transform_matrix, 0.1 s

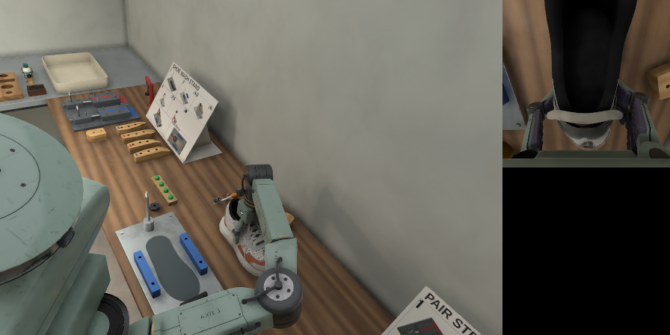R 499 476 58, 1 0 -100, 80 60 1, 84. Base. Camera 446 -283 916, 3 79 -61, 99 6 13
matrix: -0.602 0.798 0.009 0.499 0.798 0.602 0.002 0.476 -0.003 0.008 -1.000 0.058; gripper: 0.084
base: 0.000 0.000 0.000

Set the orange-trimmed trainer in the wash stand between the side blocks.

matrix: -0.602 0.799 0.008 0.499 0.799 0.602 0.003 0.476 -0.002 0.008 -1.000 0.065; gripper: 0.068
